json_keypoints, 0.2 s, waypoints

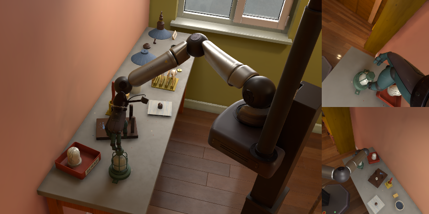R 467 276 189, -11 -5 -99, -39 92 0, 65, tips 14 7 124, 24 87 125, 6 87 125, -10 41 63, -21 39 58. Base. Camera -237 965 1134, 48 -64 -61, -76 -64 7
{"arm": {"points": [480.9, 282.1, 307.7, 483.8, 237.1, 188.7, 451.1, 315.2, 188.5], "thumb": [14.4, 7.1, 124.4], "index": [24.0, 86.6, 125.4], "middle": [6.3, 86.8, 124.9], "ring": [-10.0, 41.0, 63.1], "little": [-21.3, 38.8, 58.0]}, "base": [0.0, 0.0, 0.000]}

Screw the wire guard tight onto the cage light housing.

{"arm": {"points": [483.0, 278.9, 335.9, 469.4, 226.9, 220.5, 436.5, 305.4, 220.4], "thumb": [14.8, 7.0, 124.2], "index": [23.8, 86.7, 125.2], "middle": [6.5, 86.1, 125.0], "ring": [-10.0, 40.9, 64.3], "little": [-21.0, 38.7, 58.4]}, "base": [0.1, 0.3, 0.000]}
